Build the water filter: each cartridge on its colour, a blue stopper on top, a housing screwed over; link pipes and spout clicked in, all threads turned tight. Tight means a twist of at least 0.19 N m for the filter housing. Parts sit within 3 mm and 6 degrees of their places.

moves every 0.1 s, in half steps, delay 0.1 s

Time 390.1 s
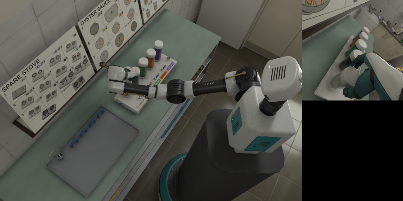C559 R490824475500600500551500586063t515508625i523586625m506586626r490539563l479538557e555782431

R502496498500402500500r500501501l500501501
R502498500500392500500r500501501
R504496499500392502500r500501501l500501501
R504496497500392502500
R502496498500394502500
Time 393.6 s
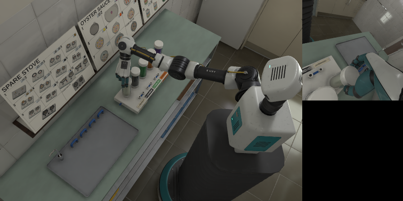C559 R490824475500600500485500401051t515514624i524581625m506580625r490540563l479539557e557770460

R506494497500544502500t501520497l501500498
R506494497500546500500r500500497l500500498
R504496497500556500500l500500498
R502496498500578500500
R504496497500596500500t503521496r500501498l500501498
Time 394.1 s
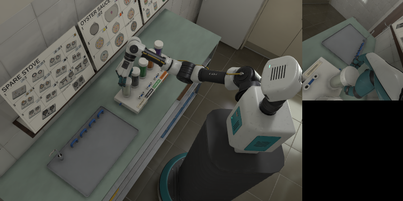C559 R490824475500600500446500416051t514514624i524580626m507580625r490540559l479540554e570786465

R504496497500608500500
R504496497500612500500
R503496495502614500500r499501498l500501499
R501496496502614500500
R501496496502614500500
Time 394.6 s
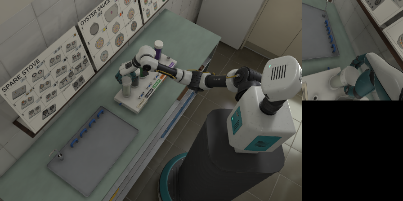C559 R490824475500600500400500492051t514514624i524580626m507580625r490541557l479541552e587801462

R501496496502614500500t503521497r500502499l500501499
R502496498502614500500
R502496498502614498500
R502496498502614498500
R499496496502616498500
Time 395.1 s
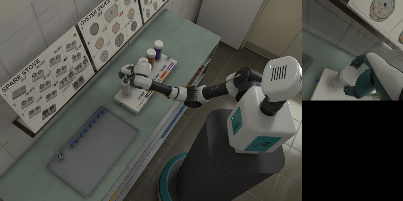C559 R491824475499600499437500578051t515513624i524579626m507579625r490543556l478542551e580807441

R499496496502614498500
R499496496502612498500
R502496498500608498500t506522497i498491499m499489498
R504494497500598498500t510522497
R504494497500568498500
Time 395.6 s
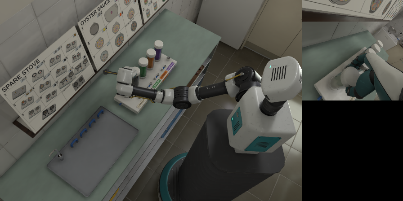C559 R490824475499600500526501597050t508513624i525578626m507579625r490543556l478542551e563793431

Rt515522497
Rt517522497i498491498m499489497
Rt519522497
hold
R500494498500504500500t511512500i498495500m500494499
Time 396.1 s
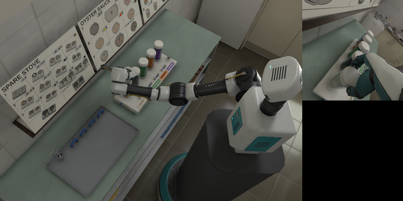C559 R491824475500600500545500589049t507514624i525578625m506578625r490543556l478542551e557785431

Rt500501500i500499500m501500500
Rt499498499i500502500m501503500
Rt499496500i500504500m500504500
Rt502492500i500509500m500509500r500499502l500499501
Rt507492501i499508500r500498504l500498504
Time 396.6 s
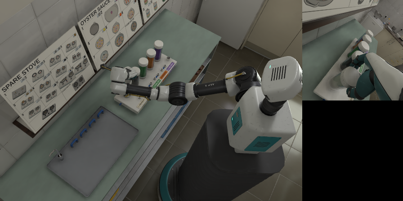C559 R490824475500600500546500589056t506511623i525581625m507582625r490543556l478542551e556784431

Rt507496501i499505500m500505500r500496505l501497504
Rt506500501i499501500r500498506l501498505
R504490497500496500500r500500504
R504478497500490500500t502501500r500501503
R502466498500482500500m499502500r500500502l500500502
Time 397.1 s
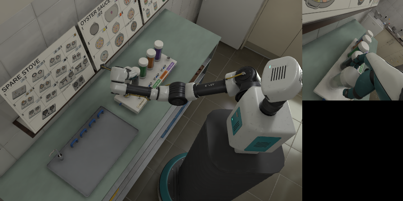C559 R490823475500600500545500589067t514506625i524588625m507587626r490540563l479539557e556785431

R502460498500470500500m499500500r500500502
R502462498500462500500r500500502l500500502
R501468496500458500500m500499500r500500502
R495474493502460500500
R483480485502460500500
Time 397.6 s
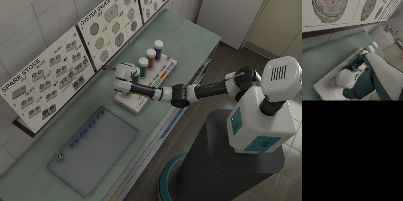C559 R490815475500600499518501598067t515506625i524588625m506588626r490540566l478539559e560790431

R467488473500460500500l501500501
R449496462500458500500
R433508451500458500500
R421520439500460500500
R419530429498462502500
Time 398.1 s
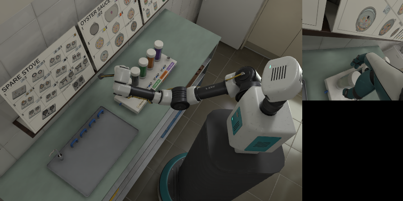C559 R478815467501600500483500599067t515506625i524588625m506587626r490540566l479539560e559789427

R432540424500460502500
R452548423500460502500
R469552424500460502500
R481556426498460502500
R491560424498458502500
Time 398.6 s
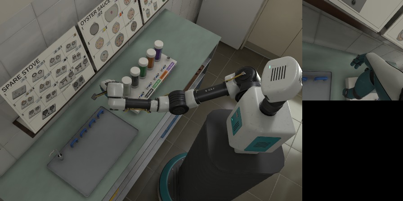C559 R464827449501600500451500587067t515506625i524588625m506587626r490540566l479539560e556784418

R497560425498458502500
R504560426500458502500
R504558430500460502500
R505554434500460500500
R502546443500460500500
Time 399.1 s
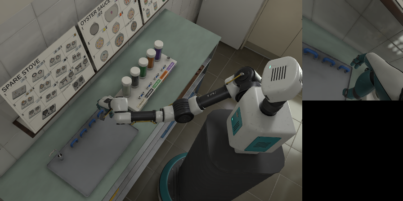C559 R463842432500600500424500565067t515506625i524588625m506587626r490540566l479539560e562792412

R502536453500458500500
R502526465498462500500
R500510478498466502500
R500500490500474502500
hold
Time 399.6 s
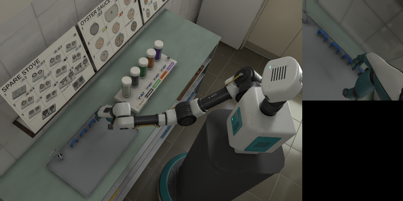C559 R463850422500600500407500537067t515506625i524588625m506587626r490540566l479539560e566795410

hold
hold
hold
B503505497
B509513492
R499498496500500500500 B517524485
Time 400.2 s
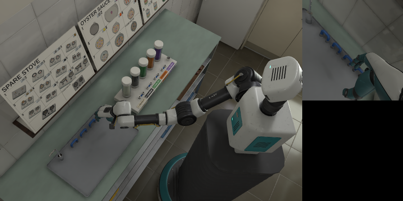C559 R463849423500600500406500534067t515506625i524588625m506587626r490540566l479539560e566796410

B523533479
R494500491 B530542474
B535548470
B538553467
B539555465
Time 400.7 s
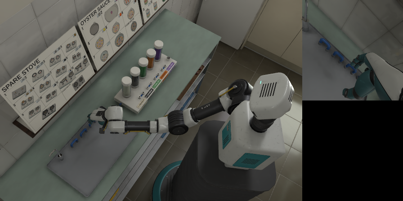C559 R452849416500600500409500542067t515506625i524588625m506587626r490540566l479539560e555796397

B540555465
B538552467
B536549469
B531543473
B525535477
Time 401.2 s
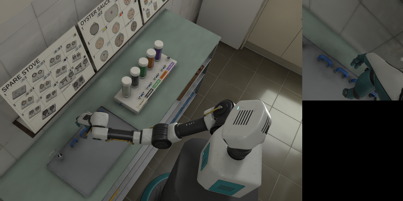C559 R437850411500600500415500553067t515506625i524588625m506587626r490540566l479539560e537796380

B519526483
B511516490
hold
hold
hold
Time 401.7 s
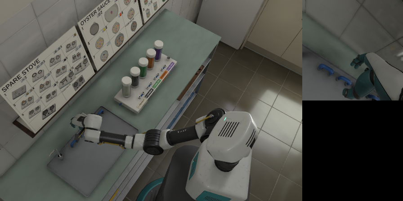C559 R431850410500600500417500556067t515506625i524588625m506587626r490540566l479539560e529797372

hold
hold
hold
hold
hold
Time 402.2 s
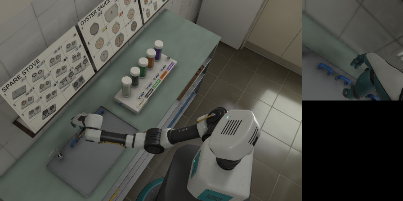C559 R431850410500600500417500556067t515506625i524588625m506587626r490540566l479539560e528796373

hold
R504496499
hold
R502500498t500508500i500492500m500492500
R502514502t500511500i500488500m500488500
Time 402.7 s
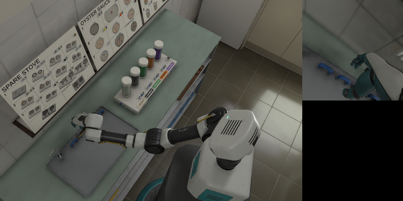C559 R432850410500600500417500556066t515506625i524588625m506587626r490540566l479539560e528796373

R503526506t500511500i500488500m500488500
R505530503t500510500i500488500m500488500
R502526500t500510500i500495500m500494500
R502520498t500508500i500494500m500494500
R502514498t500503500i500496500
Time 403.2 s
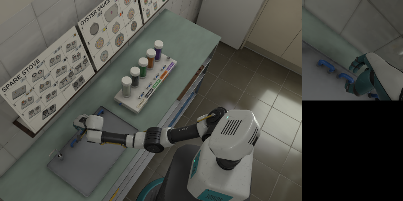C559 R432857411500600500417500556034t515522625i524571626m506571626r490540566l479539560e528796374

Ri500498499m500498499
Rt501507498i500495499m500495498r500500498l500500499
Rt500502500i500499500m500499500r500500499l500500499
R502498498t500501500r499500500l500501500
Rr500500501l500500501
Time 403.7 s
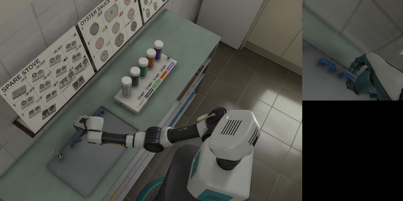C559 R432858411500600500417500556024t515528624i524567625m506566625r490540565l479539559e528795374

Rt500501500i500498500m500498500
Rt500505500i500495500m500495500
hold
Rt500505500i500495500m500495500
Rt500504500i500495500m500495500
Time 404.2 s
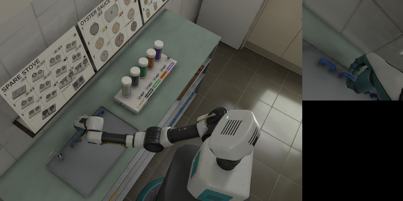C559 R432858411500600500417500556017t515531624i524563625m506563625r490540566l479539560e528795374

Rt500504500i500495500m500495500
Rt500504500i500495500m500495500
Rt500504500i500495500m500495500
Rt500502499i500499499m500499499
Rt501512496i499495498m500496497r500500498l500500498
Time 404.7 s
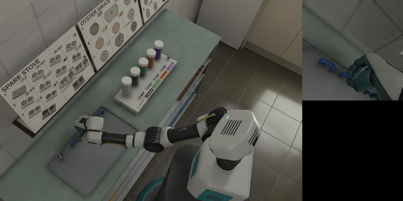C559 R432858411500600500417500556008t515533625i524557626m506557626r490540566l479539560e528795374

Rt502521492i498491496m500492495r500500497l501500497
Rt503526489i497488495m499488494
Rt503524490r500500497l501501497
R502492498r500500497
R502486498i498488495l500500498
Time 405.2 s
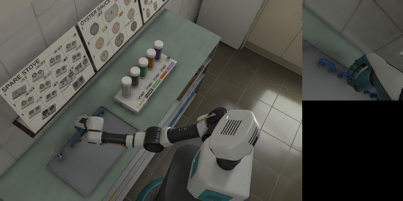C559 R432858411500600500417500556006t515536624i523557625m505557625r490540563l479539556e528795374

R502478498r500500497l500500498
R502470498
R504454501t503523490r500500497l500501498
R509434507
R520416521r500501498l500501498
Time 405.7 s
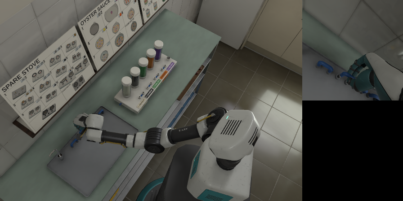C559 R432851412500600500417500556006t515536624i523557625m505556625r490540559l479540553e529796374

R535408537
R548410555
R556418566t502523491r499501499l500501499
R561428573
R564432576
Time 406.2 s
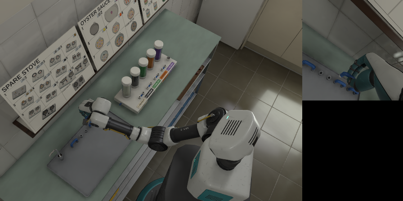C559 R442831424500600500417499556006t515536624i523557625m505556625r490541557l478541552e533801378

R566438576r500501499
R568440576
R568444578
R568446580
R570450579
